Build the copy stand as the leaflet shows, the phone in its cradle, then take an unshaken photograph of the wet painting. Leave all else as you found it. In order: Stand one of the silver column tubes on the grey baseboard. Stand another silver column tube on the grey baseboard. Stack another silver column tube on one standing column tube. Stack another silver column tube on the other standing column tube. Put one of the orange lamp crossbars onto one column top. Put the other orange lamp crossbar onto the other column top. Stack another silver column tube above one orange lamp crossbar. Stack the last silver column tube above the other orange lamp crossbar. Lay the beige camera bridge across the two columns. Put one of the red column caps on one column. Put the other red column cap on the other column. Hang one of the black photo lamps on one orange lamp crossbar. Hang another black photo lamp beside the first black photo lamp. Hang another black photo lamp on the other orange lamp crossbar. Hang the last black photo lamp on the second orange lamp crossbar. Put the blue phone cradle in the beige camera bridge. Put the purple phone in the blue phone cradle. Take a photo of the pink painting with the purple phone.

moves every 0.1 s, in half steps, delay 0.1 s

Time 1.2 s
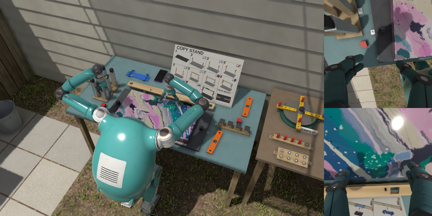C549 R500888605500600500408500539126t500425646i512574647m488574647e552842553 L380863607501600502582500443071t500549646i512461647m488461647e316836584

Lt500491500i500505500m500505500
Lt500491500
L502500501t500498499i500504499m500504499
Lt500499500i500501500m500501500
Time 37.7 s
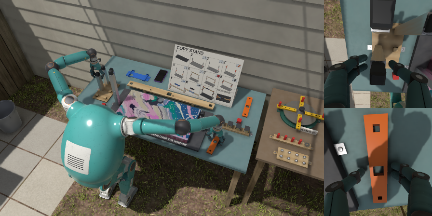C549 R576911528500600499587500451059t500461645i512537647m488537647e517822494 L357874666500600500592500461047t500533645i512468647m488468647e293817629

hold
Rt500504500i500496500m500496500 Lt500497500i500504500m500504500
Rt500505500i500495500m500495500 Lt500496500i500505500m500505500
Ri500495500m500495500 Li500505500m500505500
Rt500504500i500495500m500495500 Lt500496500i500505500m500505500
Rt500504500i500495500m500495500 Lt500496500i500505500m500505500
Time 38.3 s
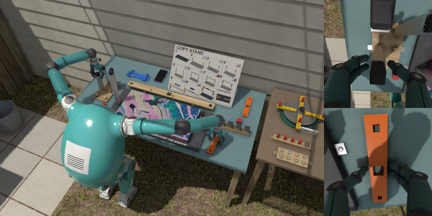C549 R576910528500600499587500451051t500465645i512534647m488534647e517822494 L357874666500600500592500461040t500530645i512472647m488472647e293817629

Rt500504500i500495500m500495500 Lt500496500i500505500m500505500
Rt500504500i500495500m500495500 Lt500496500i500505500m500505500
Rt500504500i500495500m500495500 Lt500496500i500505500m500505500
Rt500504500i500495500m500495500 Lt500496500i500505500m500505500
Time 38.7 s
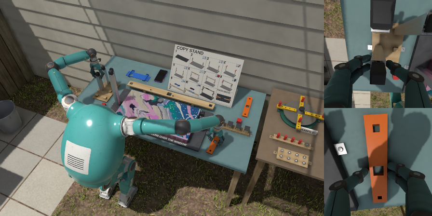C549 R576910528500600499587500451042t500470645i512528647m488528647e517822494 L357874666500600500592500461030t500525645i512478647m488478647e293817629

Rt500504500i500495500m500495500 Lt500501500i500501500m500501500
Rt500504499i500496499m500496499 Lt500491497i500507497m500507497
Rt500515495i500489496m500489496 Lt500480492i500515494m500515494
Rt500525490i500481493m500481493 Lt500472488i500520492m500520492
Rt500528489i500479493m500480493
R500498500i500479493m500479493 L500496500i500520492m500520492
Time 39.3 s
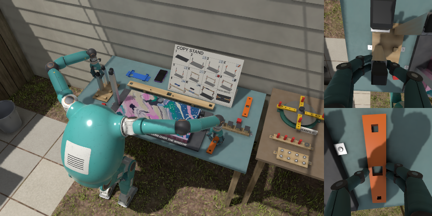C549 R576910528500600499587500451034t500473645i512524646m488524646e517822494 L357874666500600500592500461024t500522645i512481646m488481646e293817629

R500480500502498501500 L500478500
R503458500503494500500 L502456497500502500500
R508432499507480498500 L517438485500506500500
R512412497511464496500e483486469 L531428473497510500500
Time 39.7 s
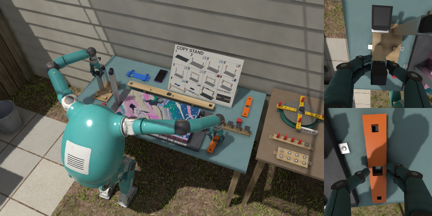C549 R576908528500600500588500452034t500473645i512524646m488524646e516821493 L357871667500600500592500461024t500522645i512481646m488481646e293816628

R514400495515454494500 L544424466497516500500e535470507
R511396496515448497500 L552422460499520502500e542464508
R506394499514444498500 L556422458499520502500
R498396503513440500500 L555422459500518500500
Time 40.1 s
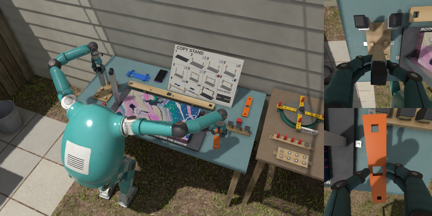C549 R579889528502600509598500478034t500473645i512524646m488524646e513818486 L365856661500600499588500452024t500522645i512481646m488481646e300810630

R488398506512436501500 L554422461501516498500
R477400510512434501500 L554422461501514498500
R467414512507438501500 L554428461501514498500
R462432516503442502500 L550434463501512498500e546462493
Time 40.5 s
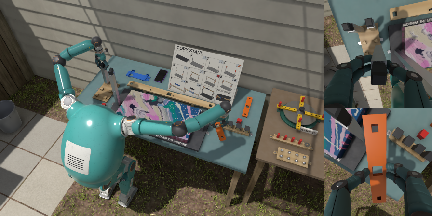C549 R576863529494598519596500529034t500473645i512524646m488524646e513817487 L378838651500600500580500440024t500522645i512481646m488481646e310803631

R461450518502450501500 L538450471501508498500
R458460518500456500500 L526466480501504498500
R443464521498452499500 L513484490501502498500
R425466530497442498500
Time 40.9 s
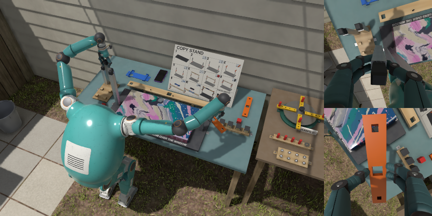C549 R568851533487598517578500563034t500473645i512524646m488524646e513816488 L387827645501600501576500435024t500522645i512481646m488481646e319797630

R410472536495436496500e491500483
R404482539495438493500e494502482
R401492539496440492500e490500480
R399500541497444490500e492500484
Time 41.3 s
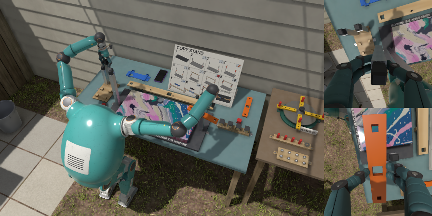C549 R550846540485599507543500590034t500473645i512524646m488524646e511815485 L387826644501600502576500435024t500522645i512481646m488481646e319796630

R399506541497446490500
R400510543499448492500
R400514543500448490500
R400514543502450491500
